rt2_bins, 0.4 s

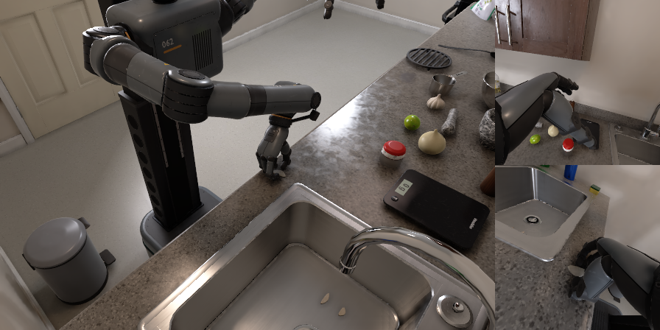R 465 10 913, 26 5 -97, 0 -100 -5, 11, tips 18 27 107, 26 66 108, 6 44 75, -13 40 67. L 484 213 1329, 65 -48 -59, -74 -57 -36, 96, tips 17 13 122, 29 -106 123, 6 -107 125, -18 -107 121. Camera 859 -559 1610, -48 53 -70, 74 68 0

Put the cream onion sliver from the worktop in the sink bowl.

0 128 128 128 128 128 128 242 128 130 128 128 124 128 128 128 128 128 128 128 128 128 128 128 128 128 0 128 128 128 128 128 128 128 128 128 128 128 128
